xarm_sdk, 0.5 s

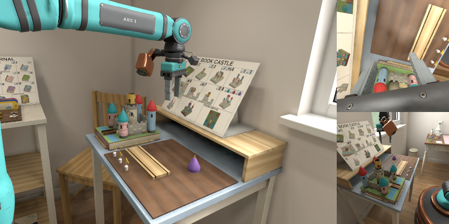R 586 222 237, 1 1 -100, -71 -71 -1, 58. Camera 334 -547 415, 28 91 -29, 96 -28 4
arm.set_servo_cartesian([586.0, 222.2, 236.5, -179.3, 0.1, -45.0])
arm.set_gripper_position(451)

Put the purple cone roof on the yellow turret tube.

arm.set_servo_cartesian([621.7, 101.1, 173.3, -179.7, 0.0, -63.8])
